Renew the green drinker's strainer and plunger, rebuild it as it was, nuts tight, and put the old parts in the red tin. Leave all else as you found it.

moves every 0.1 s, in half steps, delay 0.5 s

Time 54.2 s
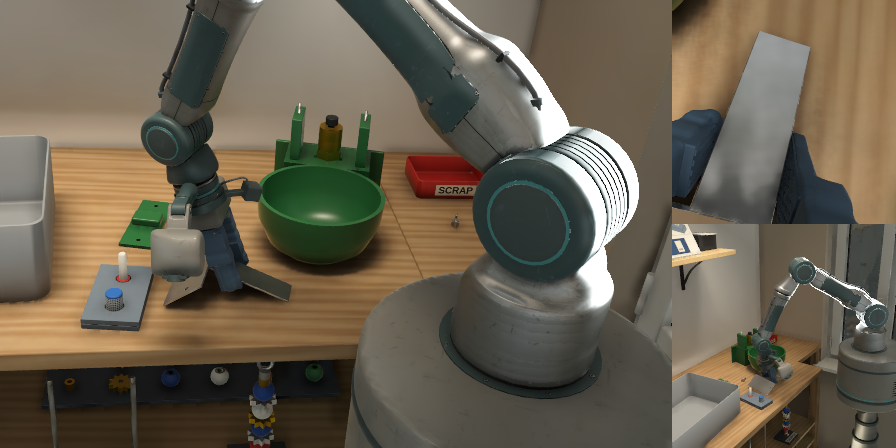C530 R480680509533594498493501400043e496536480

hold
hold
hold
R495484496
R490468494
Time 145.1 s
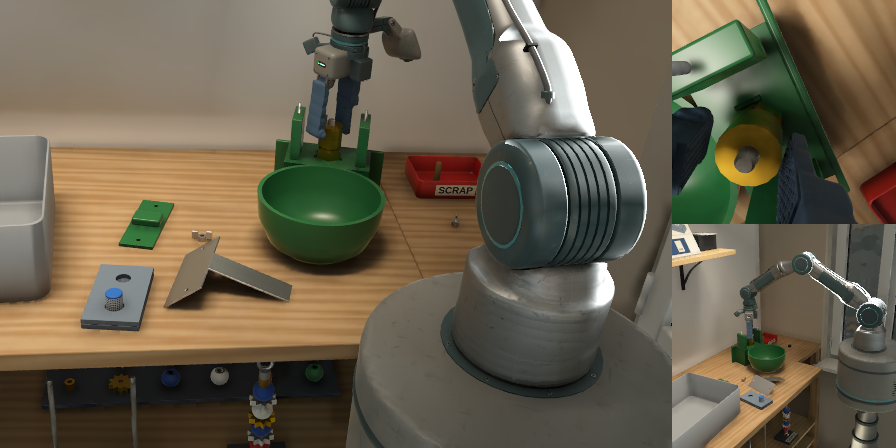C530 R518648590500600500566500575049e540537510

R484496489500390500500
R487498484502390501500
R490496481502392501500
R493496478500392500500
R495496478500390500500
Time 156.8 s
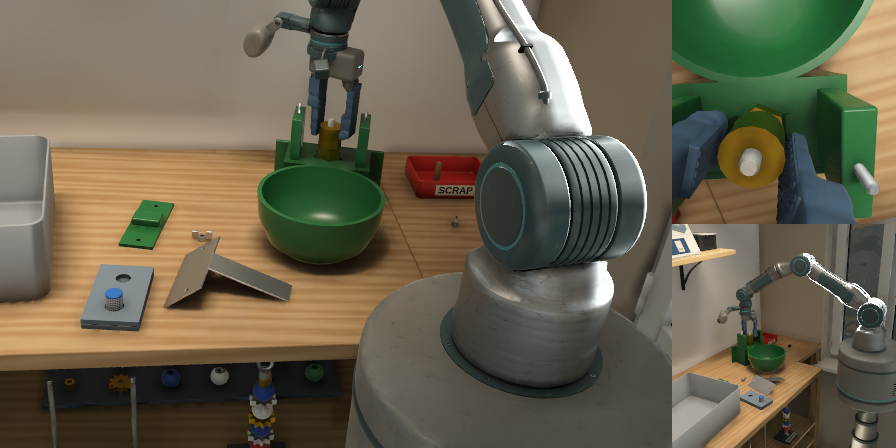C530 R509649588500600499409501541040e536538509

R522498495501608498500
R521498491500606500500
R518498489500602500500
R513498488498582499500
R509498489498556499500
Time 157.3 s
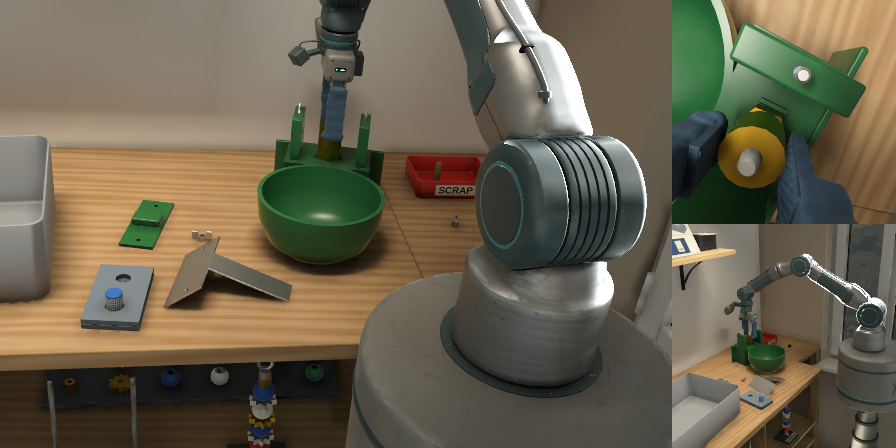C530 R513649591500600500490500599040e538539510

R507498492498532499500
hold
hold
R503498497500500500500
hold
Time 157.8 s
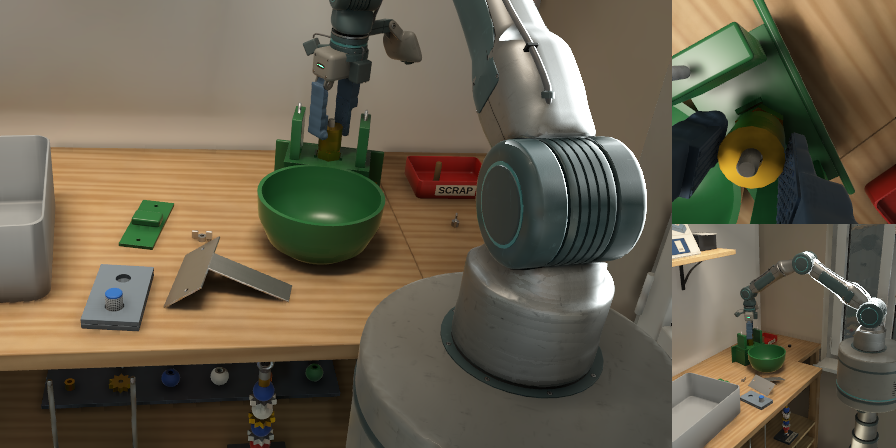C530 R518649589500600500577500564040e540537509

hold
R503498497500500500510
R503498497500500500509
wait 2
R501496498500492500500
R500496503500478500500
R499496507500454500500
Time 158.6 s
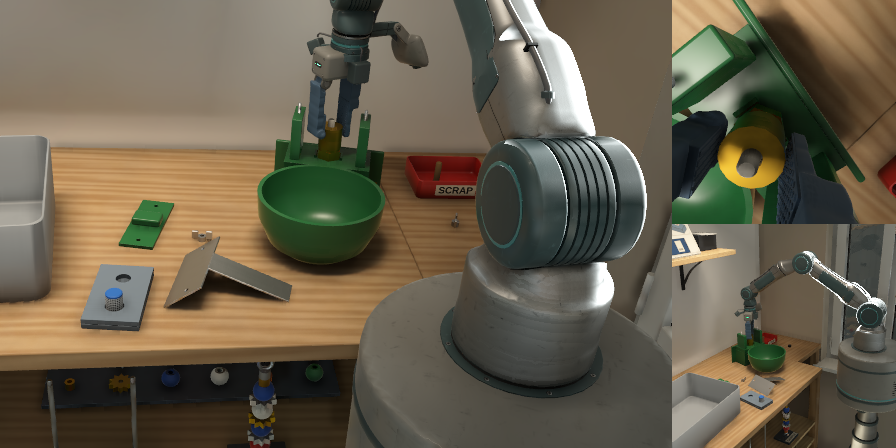C530 R518649589500600500583500556041e540536509

R493496508500428500500
R486498507502408501500
R482496506503396500500
R483496501503390500500
R481496497502390501500
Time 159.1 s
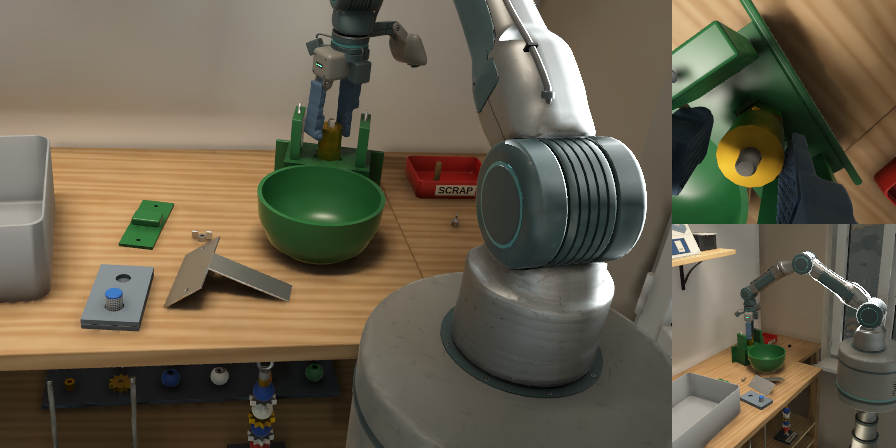C530 R518649589500600500579500562049e540537509

R481498494500390500500
R482498490500392500500
R485498484502392501500
R487496481502390501500
R491494479500390500500
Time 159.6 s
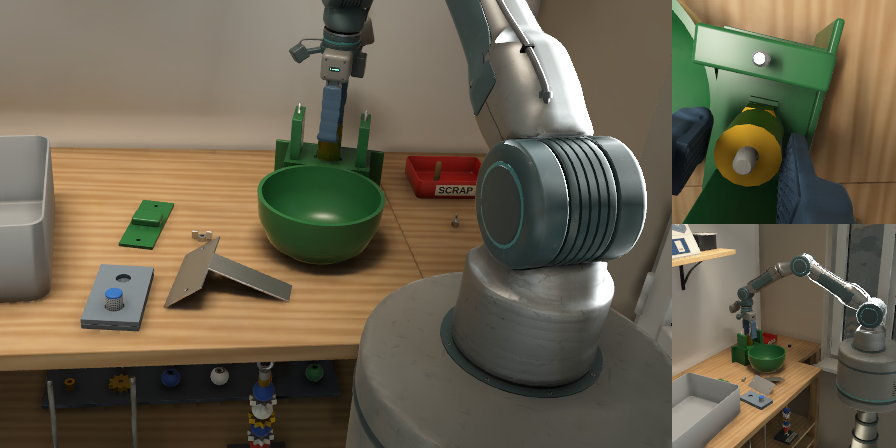C530 R514649591501600500504500600049e538539510

R495496478500392500500
R500496479500392500500
R504498477500390500500
R508496478500390500500
R511496478500392500500
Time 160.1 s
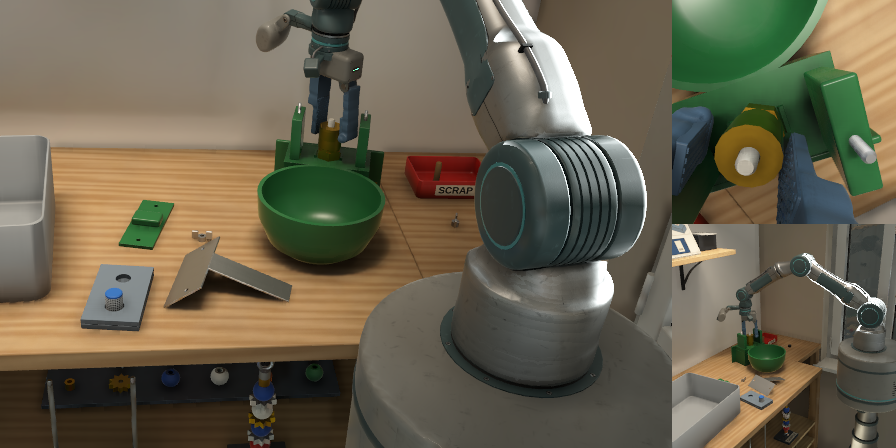C530 R509649589500600500416500555049e536538509

R516496482500392500500
R519498484500390500500
R520498489500390500500
R521498491498390499500
R521496497500394497500
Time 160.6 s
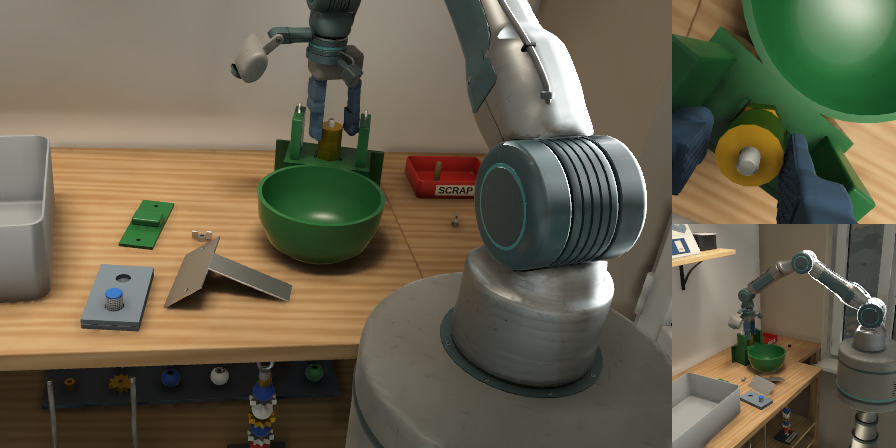C530 R509649583500600500410500456049e535534506

R521496500501400498500
R517496502500416500500
R512498505500442500500
R506498502501468498482
hold
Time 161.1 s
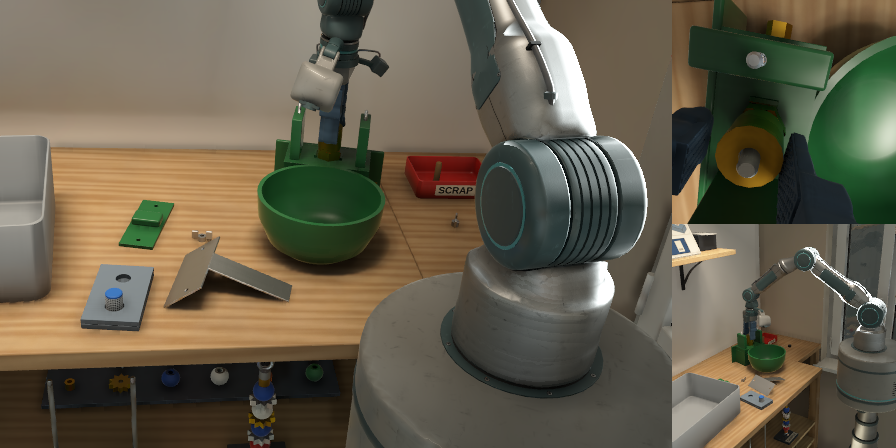C530 R513649580499600500482500402049e538531505

hold
hold
hold
hold
R500496497500508500500
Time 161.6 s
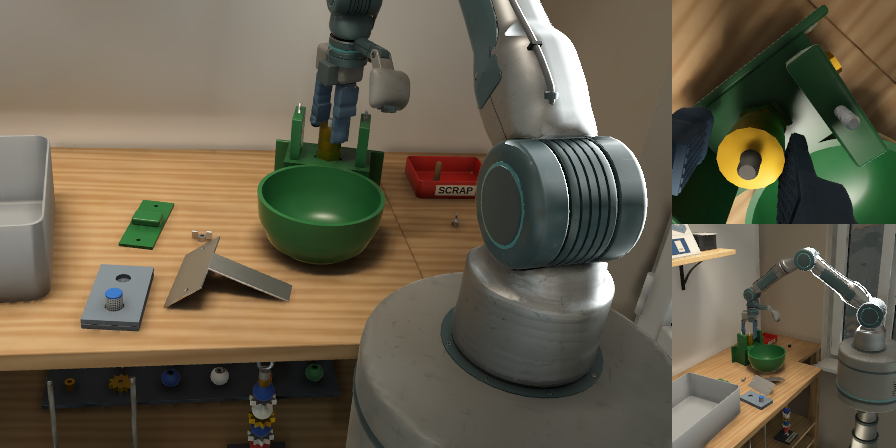C530 R517649581500600499555499417049e539532506

R497496497500522500500
R493496496500548500500
R488496495499578502500
R484496497500600503500
R482496500500610503500
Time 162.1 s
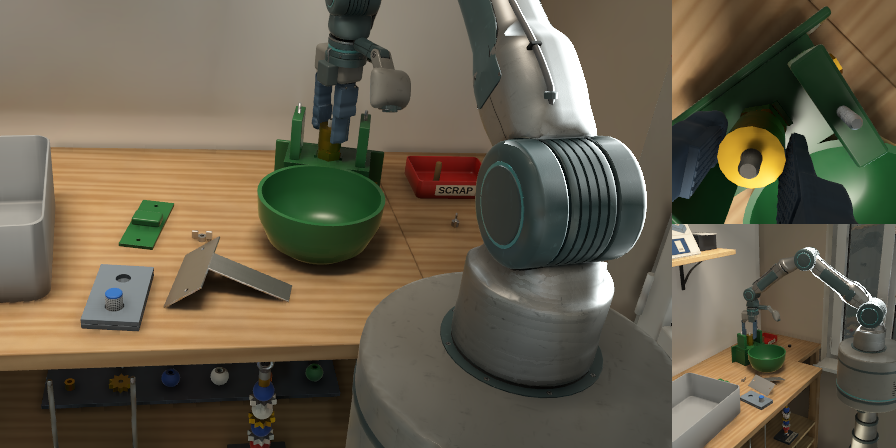C530 R517649581501600500555499417040e539532505

R483496504500612503500
R485496508500614503500
R487496512500614503500
R490496515500614503500
R493496518500614503500
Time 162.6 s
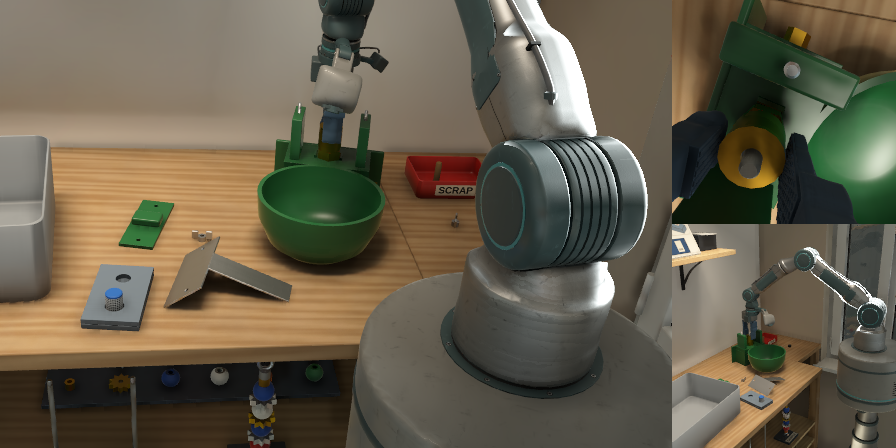C530 R514649581501600500493500400040e538532505

R497496519500614503500
R502496520502614501500
R506496518502614501500
R510496516502614501500
R514496515502614501500
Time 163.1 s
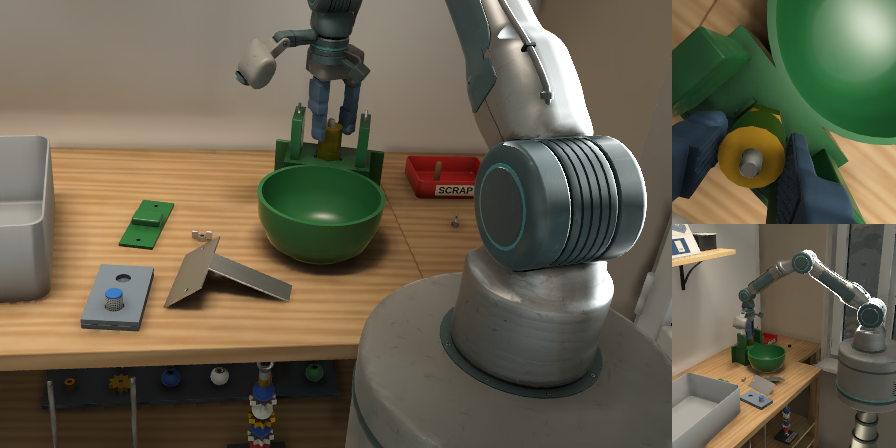C530 R509649583501600499409500458040e536535506

R516496511502612501500
R519496508502606501500
R517496504503588500500
R514496502501560498500
R511496499501544498500
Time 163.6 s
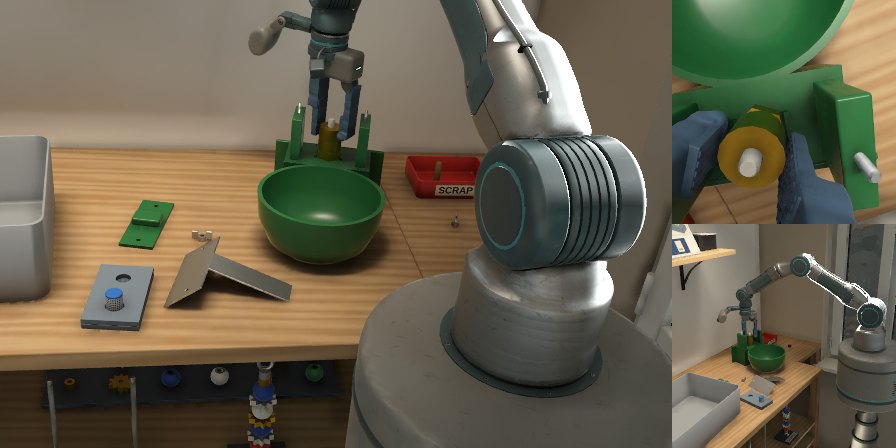C530 R510649589500600499420501560040e536539509

R511496499501544498500
R511496499500546500500
R511496496500548500500
R511496496501548498500
R510496495501548498500
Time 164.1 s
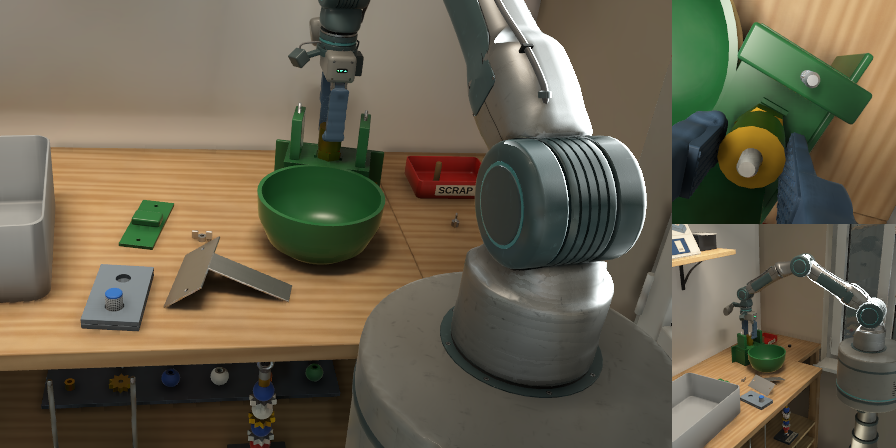C530 R513649591500600500487500599040e538539510

R510496495502548501500
R510496495502548501500
R508496494500540500500
hold
R501496498500506500500
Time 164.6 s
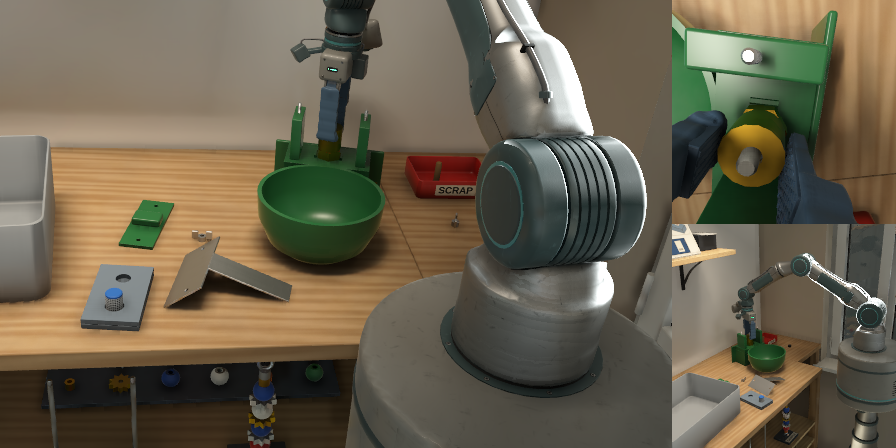C530 R515649591500600499524500597040e539539510

hold
hold
R500496500500490500500
R499496502500482500500
R500496500500484500500
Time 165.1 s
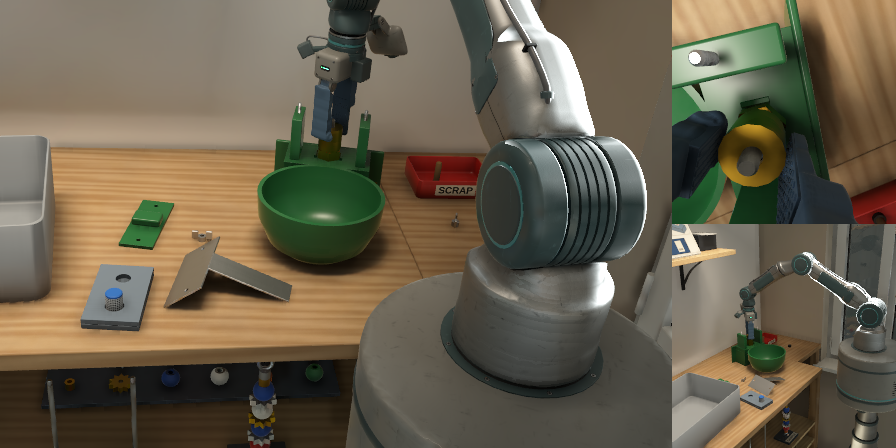C530 R517649590500600500555500583040e539538510

hold
R501494498
R501492498
R501488498
R501484498
R501478498
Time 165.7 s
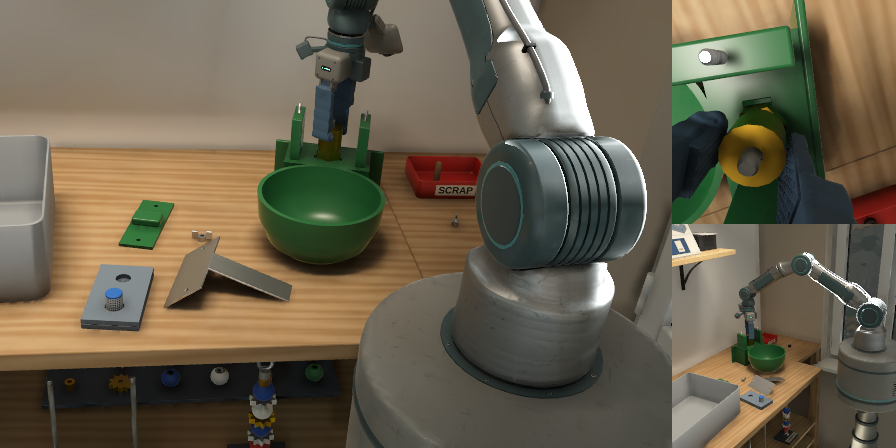C530 R516649590501600500549500587040e539538510

R501474498
R501474498
R501484496
hold
hold
hold
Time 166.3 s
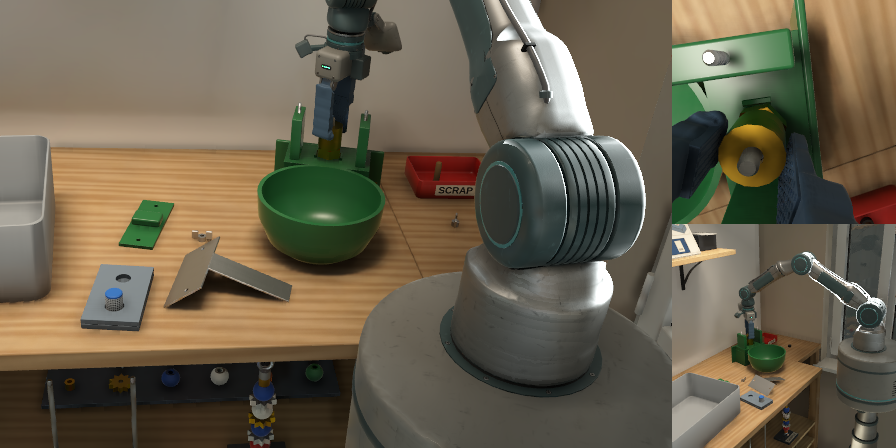C530 R516647590501600501548499588040e539537509

hold
R501480498
R500462497
R495432496499496502500
R488410492499490502500
R472402487500482500500
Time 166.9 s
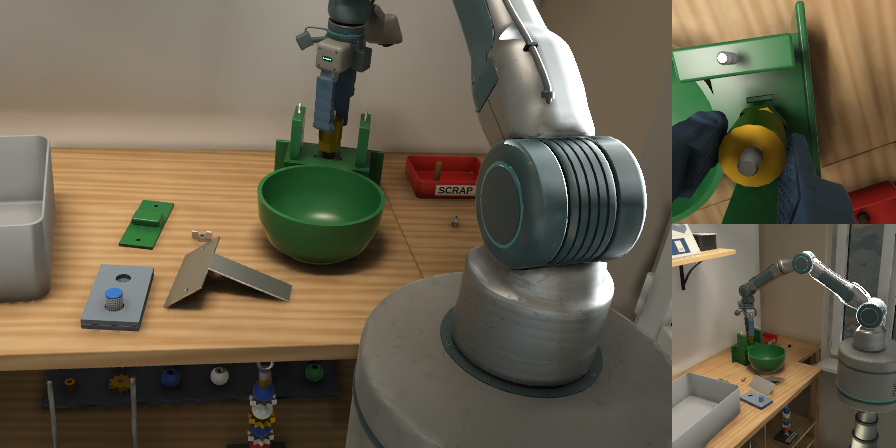C530 R516645590501600500548499588040e539536509

R452410480500474500500
R427440472500466500500
R411474466500464500500
R405508463500462500500
R408530463499460502500
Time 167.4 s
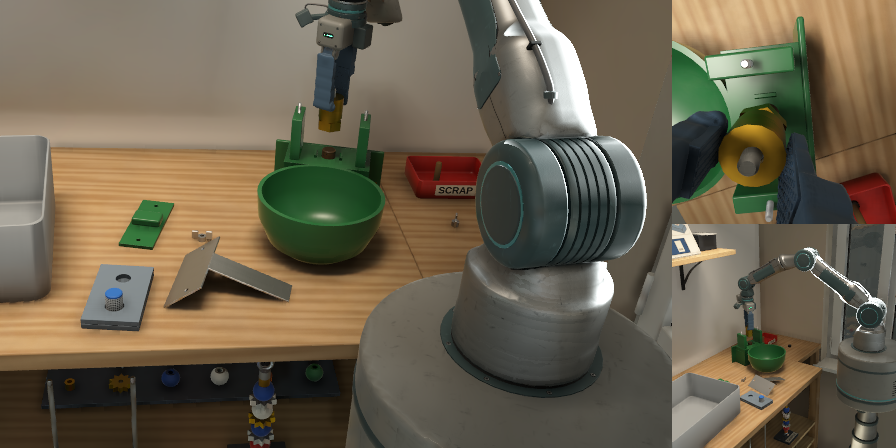C530 R515635590500600500546500589040e540531505

R414548466499458502500
R418556467500458503500
R425566470500460503500
R434574472502462501500
R446584477502462501500
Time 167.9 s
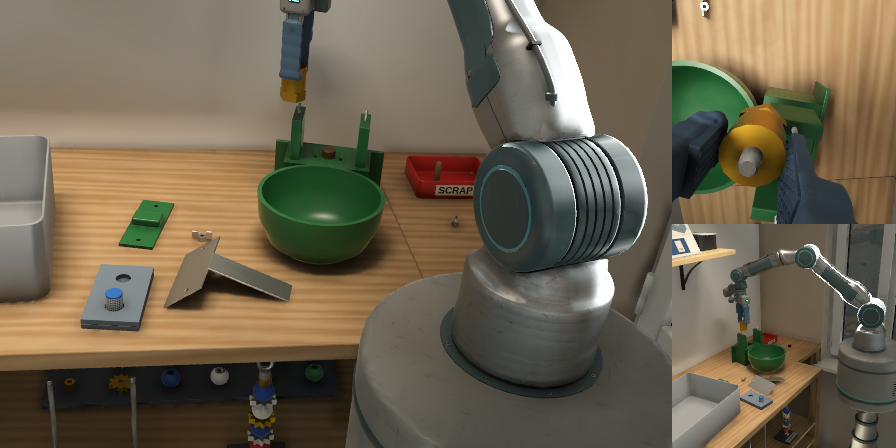C530 R495621583501600500515500599040e531528499

R456590481499464502500
R468596485499470502500
R478598489502474501500
R489590491502484501500
R495576493500494500500
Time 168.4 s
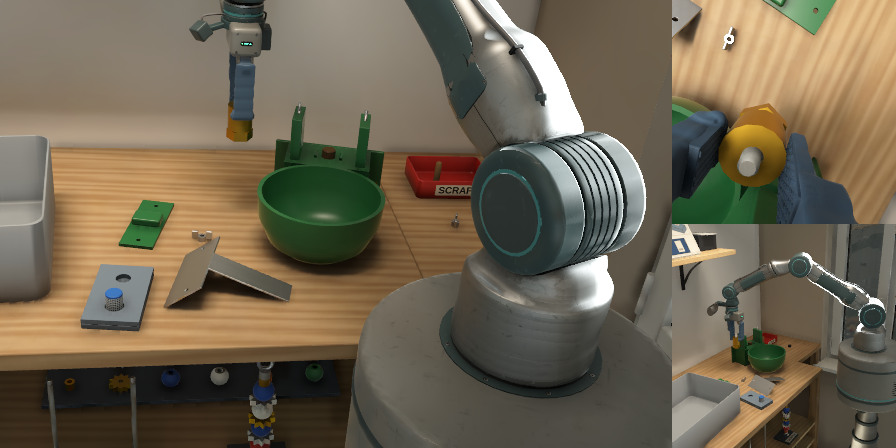C530 R473639575501600500477500597040e518537500

R500552497
R503530497
R503510497
R503502497500500500510
R503500497500500500509
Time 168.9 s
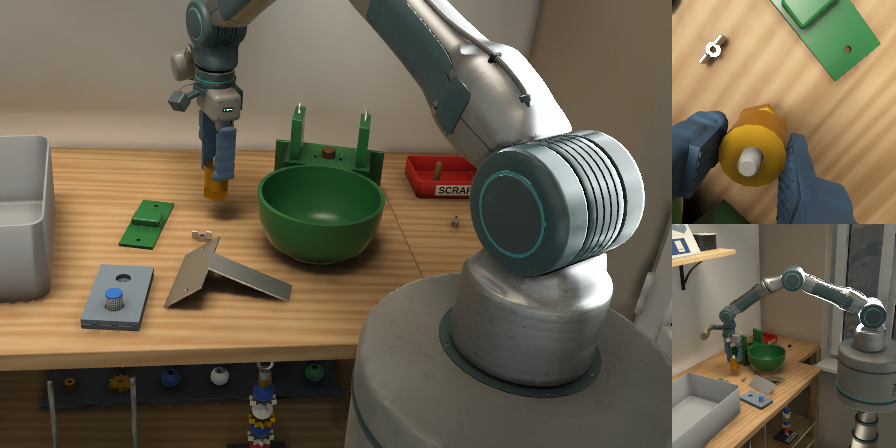C530 R464663572500600500452500588040e510552504

hold
hold
hold
hold
R500484500
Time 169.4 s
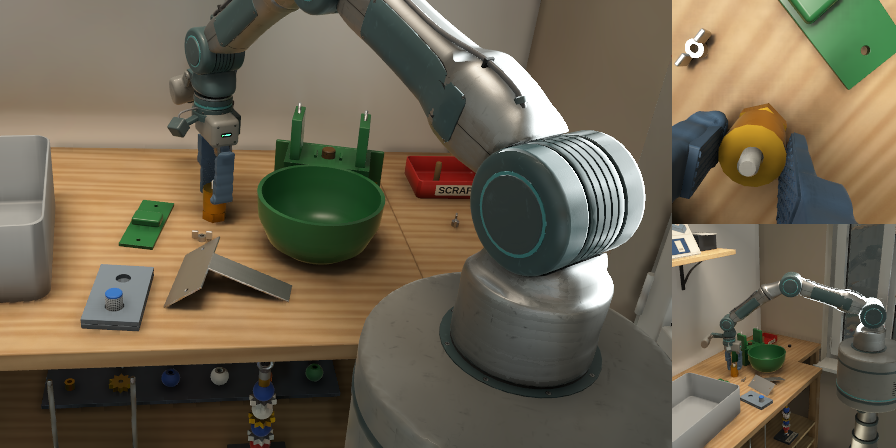C530 R464674572500600500451500587040e509558505

R499468502
R499440502
R504420501
R517404504502506501500
R534402506503514503483
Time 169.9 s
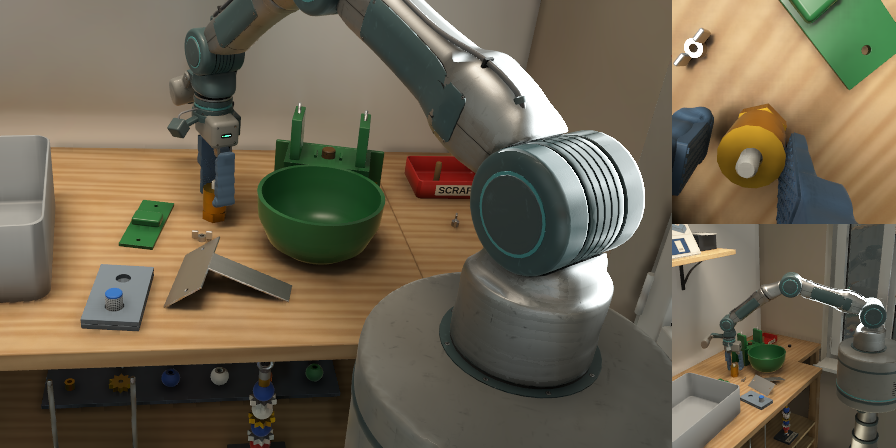C530 R464674572500600500452500587049e509558505

R552406510503522503500
R565414513504526501500
R575426517506530502500
R582434518507532501500
R589442519506532500500
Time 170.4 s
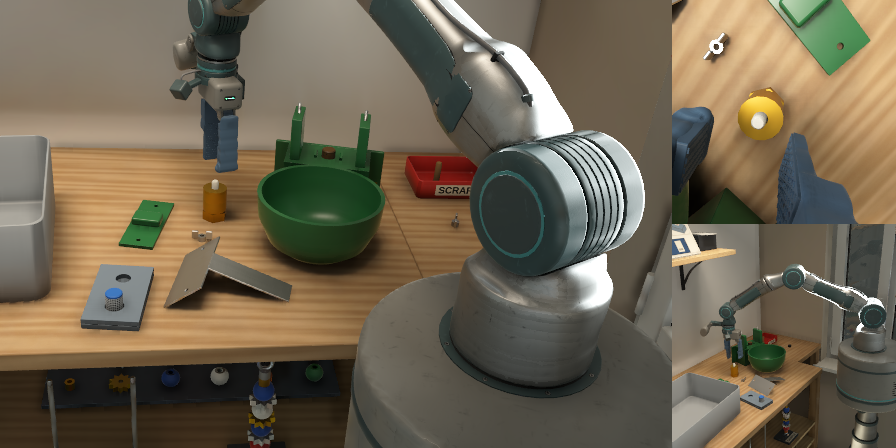C530 R465656573500600501454499589049e512548503

R592448521506530500500
R597454522506530500500
R598464524506528500500
R593486524506522500500
R581508522504514498500
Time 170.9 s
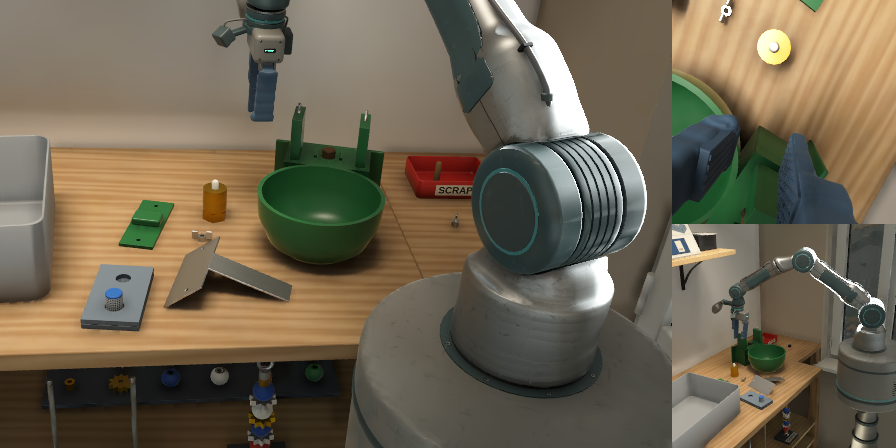C530 R484636578498600507480493598032e524530498

R551524515501506498500
R520524507
R504514501
hold
hold
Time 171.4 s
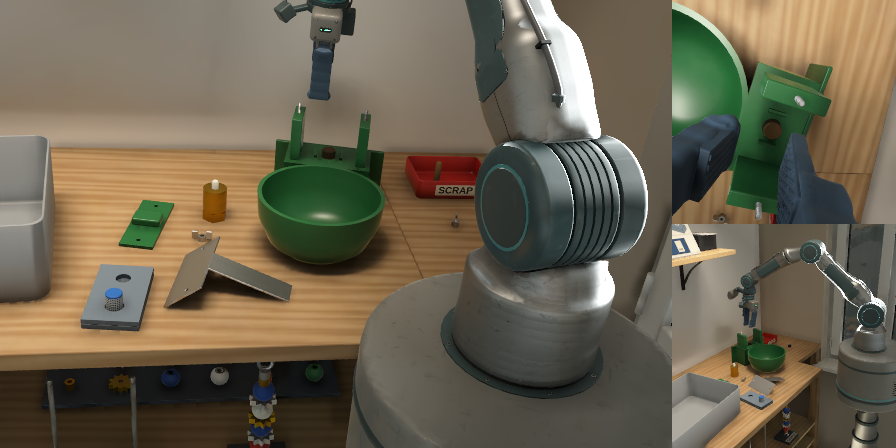C530 R510628585500599512504488599032e537521496

R503512497
R503530500
R502556504
R503574508
R503582508
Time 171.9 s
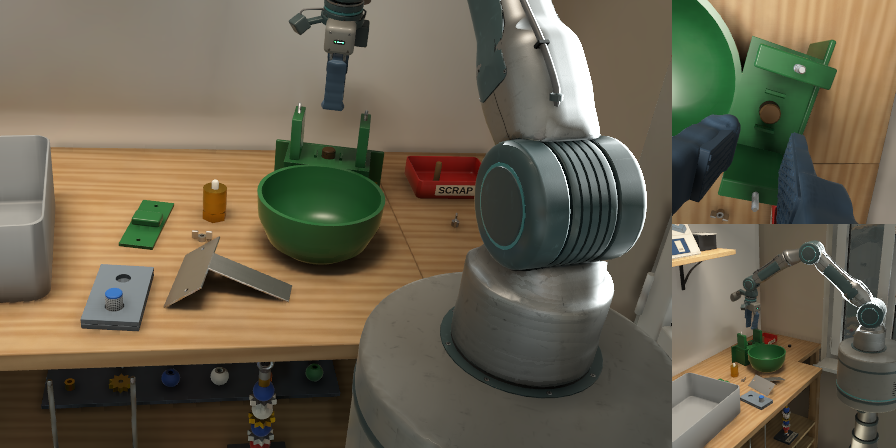C530 R514632587501599512505488599032e539523499

R503576505
R502558501
R503538497
R502516494
R502504494
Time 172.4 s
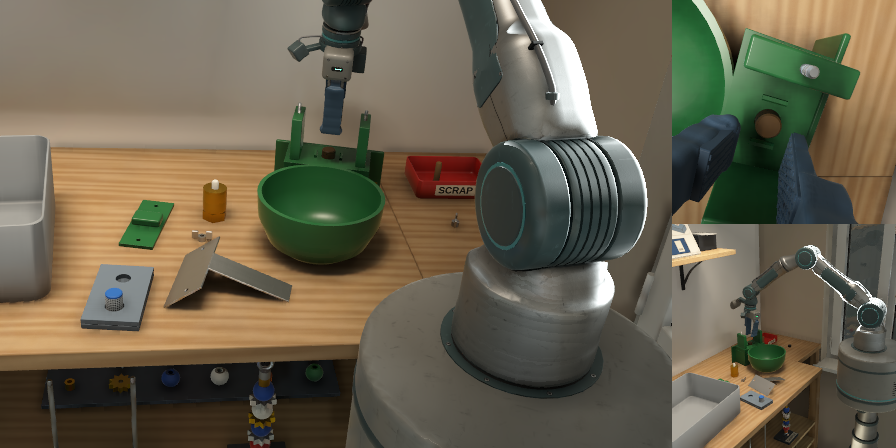C530 R514646588501599512505488599032e538529503

hold
R500498497500502500500
R500498497500502500487
hold
R503498497
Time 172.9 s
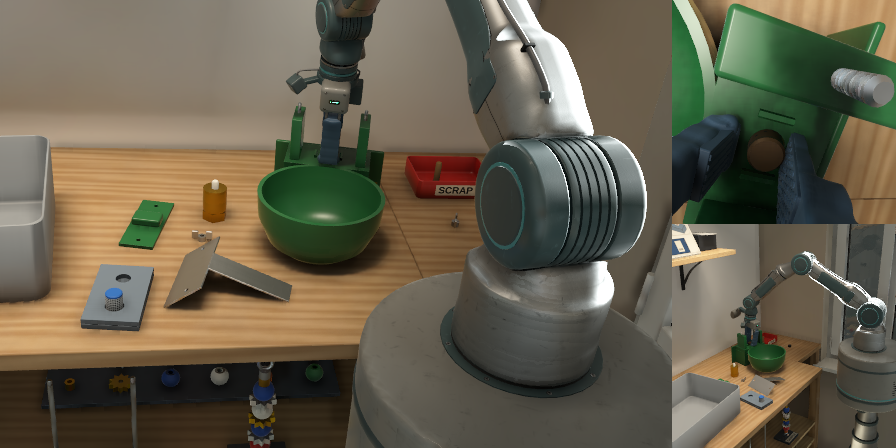C530 R514659589501599512505488599032e537537508

R503498497
hold
R503498497500500500494
hold
hold
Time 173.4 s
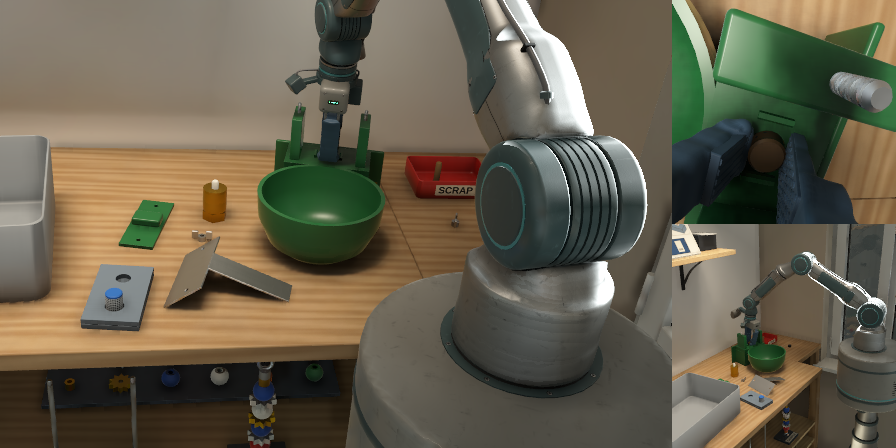C530 R514659589501599512506488599023e537537508

R503486497
R503470497
R501442496
R504418493500494500500
R509402489500470500500
R518396492497444500500
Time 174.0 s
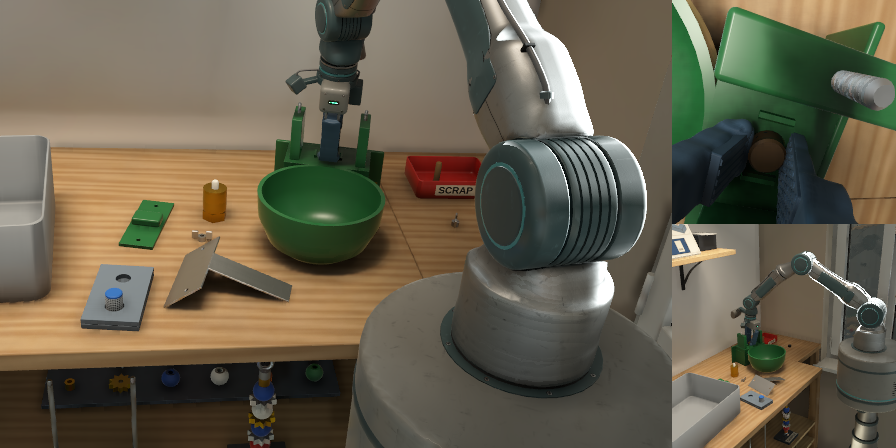C530 R514659589501599512506488599023e537537508

R534402497496422499500
R551416505496408499500
R567448510498402499500
R577476518498402499500
R578502520497402497500
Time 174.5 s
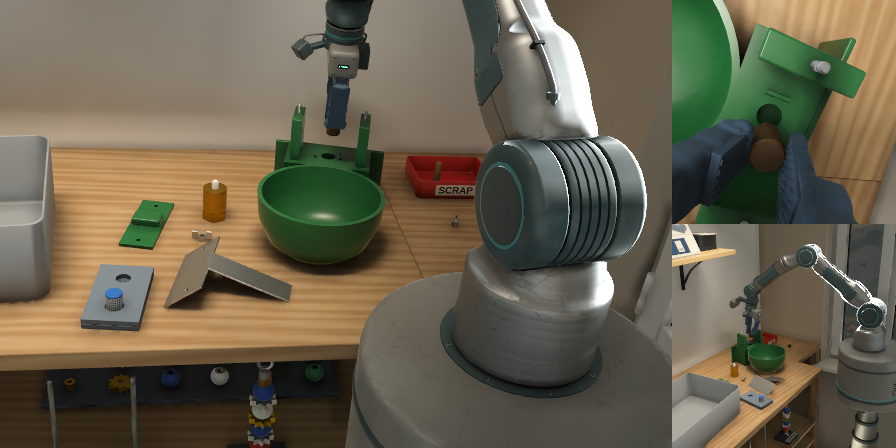C530 R515640587499599512490488599023e539528502

R574518521498400496500
R570528520501400496500
R568532519501402496500
R567536520501402496500
R566540522501402496500
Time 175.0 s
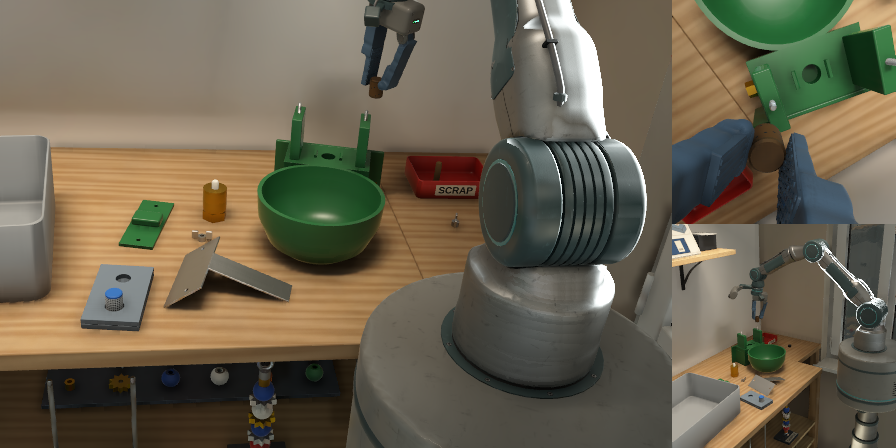C530 R529625590493600506424491564023e550522500

R566544522502402494500
R566544522504402495500
R566546522505402497500
R570550523505402497500
R573556526505404497500
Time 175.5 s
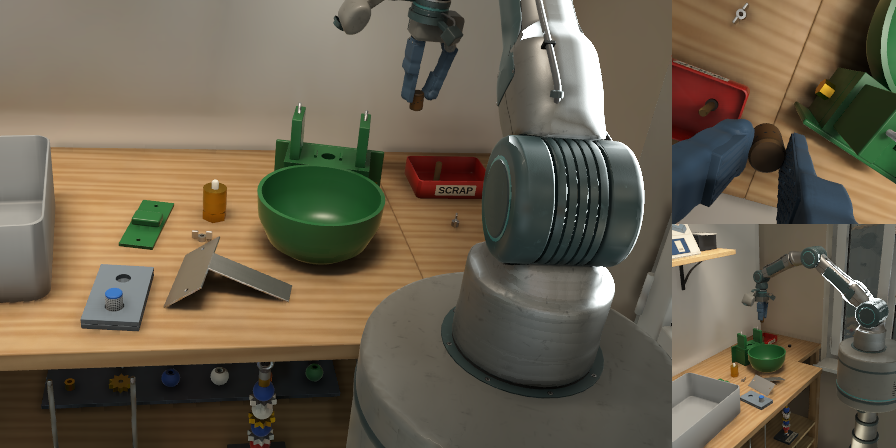C530 R550634597494600498406494467023e558532509

R576562528504408498500
R573566526504430498500
R563564522504454498500
R542550512503478497500
R520534504501492498500
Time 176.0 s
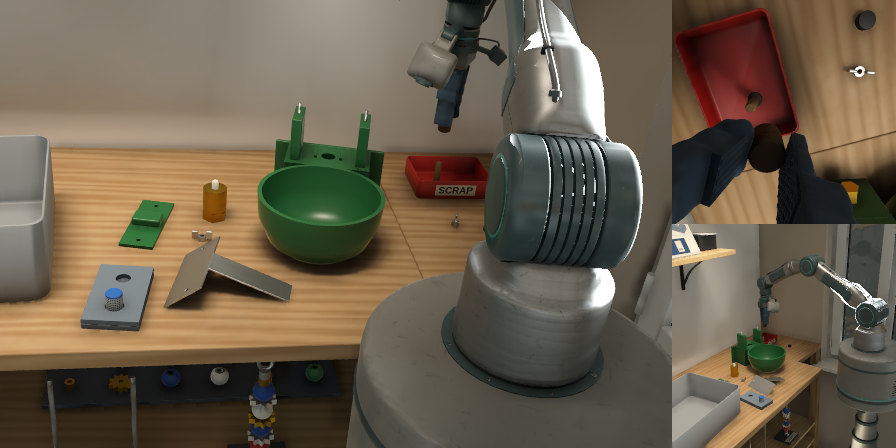C530 R568648604499600498469498405023e565544517

R506514500
hold
hold
R498498496
R498500496
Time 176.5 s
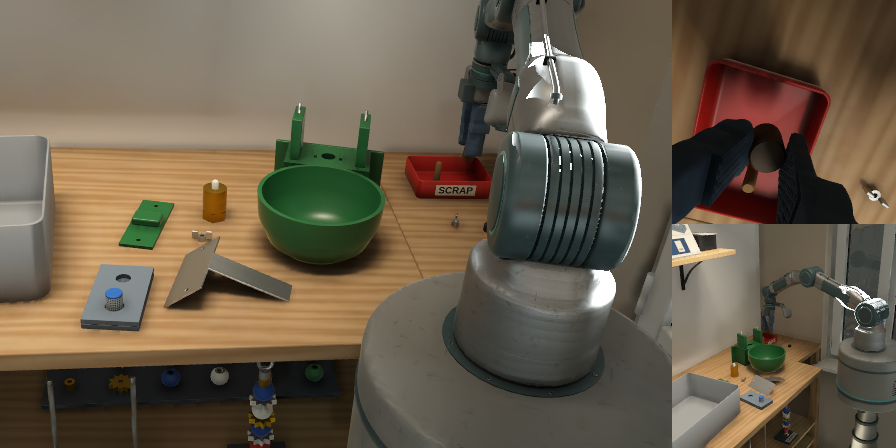C530 R583664610500600499516499401023e574562523

R495510496500502500500
R491524495
R493544496
R497554497
R500546497
R500528497
